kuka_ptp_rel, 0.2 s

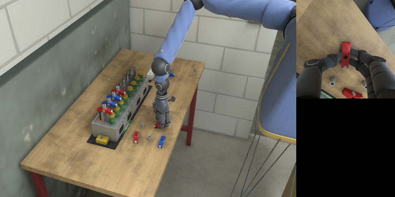R joints 90 25 -126 106 -55 -9 33, 653 -96 20, 0 1 -100, -71 71 1, 18, tips 0 -21 176, 15 19 178, -15 19 178. Torso joints 900. Base. Camera 251 1156 1162, 29 -75 -60, -93 -36 0

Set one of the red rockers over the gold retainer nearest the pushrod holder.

PTP_REL {A1 1.14, A2 0.40, A3 0.38, A4 0.92, A5 -0.69, A6 0.74, A7 -0.79}
GRIP(2.6)
